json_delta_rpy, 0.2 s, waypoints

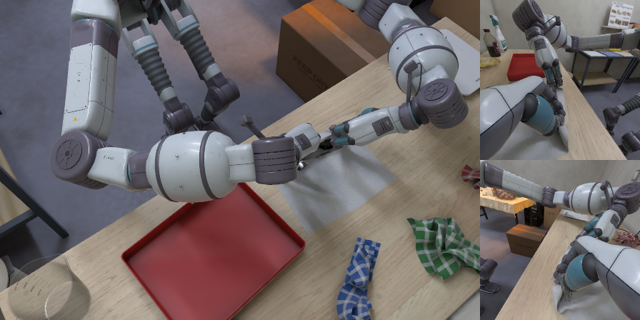R 696 -63 911, -35 3 -94, 7 100 0, 0, tips 21 56 152, 30 64 155, 5 57 152. L 727 86 912, -58 -1 -81, -2 100 0, 0, tips 22 -56 149, 29 -67 153, 6 -67 153. Base. Camera 1069 -467 1790, -41 29 -87, 58 82 0

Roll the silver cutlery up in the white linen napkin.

{"right": {"position": {"x": 12.0, "y": -0.8, "z": 0.6}, "rotation": {"roll": -0.2, "pitch": 4.5, "yaw": 2.2}, "thumb": {"thumb_x": 5.3, "thumb_y": 29.5, "thumb_z": -14.4}, "index": {"index_x": -1.7, "index_y": -24.4, "index_z": -10.9}, "middle": {"middle_x": 2.2, "middle_y": -6.9, "middle_z": -3.9}}, "left": {"position": {"x": 1.4, "y": -0.1, "z": -1.7}, "rotation": {"roll": -0.1, "pitch": 0.0, "yaw": 0.0}, "thumb": {"thumb_x": 3.3, "thumb_y": -20.3, "thumb_z": -9.6}, "index": {"index_x": -0.3, "index_y": 17.5, "index_z": -7.9}, "middle": {"middle_x": 0.4, "middle_y": 6.1, "middle_z": -3.1}}}
